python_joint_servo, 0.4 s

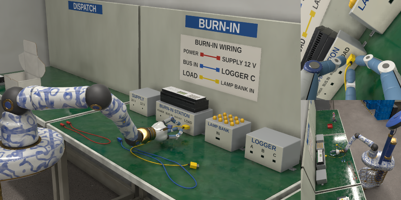R joints 35 78 42 96 -40 -51 153, 746 73 865, 93 37 -7, -5 -6 -100, 20, tips 0 -18 146, 16 9 146, -16 9 146. Torso joints 518. Base. Camera 127 -1620 1572, 26 92 -30, 96 -28 0
arm.servo_j([0.605, 1.363, 0.728, 1.682, -0.699, -0.895, 2.670])
arm.gripper.move(0.020)
arm.move_thumb(0.000, -0.018, 0.146)
arm.move_index(0.016, 0.009, 0.146)
arm.move_middle(-0.016, 0.009, 0.146)
torso.move(0.518)
base.move(0.000, 0.000, 0.000)

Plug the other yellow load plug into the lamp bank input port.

arm.servo_j([0.709, 1.323, 0.781, 1.696, -0.771, -0.809, 2.714])
arm.move_middle(-0.016, 0.009, 0.147)
